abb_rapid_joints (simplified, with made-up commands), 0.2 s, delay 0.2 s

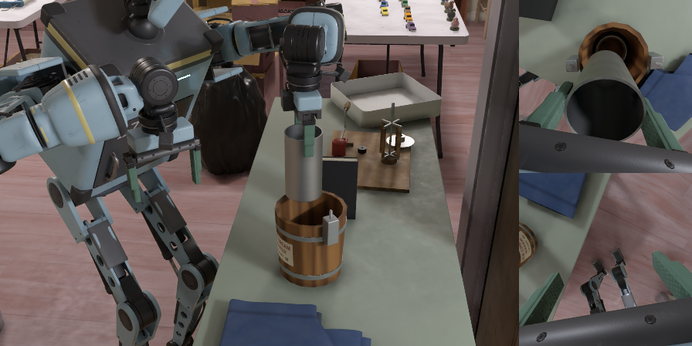R joints 134 50 -83 116 -74 102 -94, 440 -220 307, 0 0 -100, -31 -95 0, 110. L joints 135 19 -88 83 -76 100 -64, 537 69 318, 0 1 -100, 77 -63 -1, 78. Torso joints 364. Base. Camera 1277 -840 902, -60 63 -49, 73 68 -3
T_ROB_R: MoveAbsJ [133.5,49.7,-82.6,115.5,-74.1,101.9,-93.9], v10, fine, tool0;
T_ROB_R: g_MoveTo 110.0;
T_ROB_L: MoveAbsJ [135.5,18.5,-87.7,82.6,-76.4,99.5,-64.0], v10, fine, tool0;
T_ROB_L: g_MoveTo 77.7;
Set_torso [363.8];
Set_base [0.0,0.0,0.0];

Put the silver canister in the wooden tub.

T_ROB_L: MoveAbsJ [129.5,18.4,-92.4,81.6,-81.4,92.5,-66.2], v300, fine, tool0;
T_ROB_L: g_MoveTo 67.8;
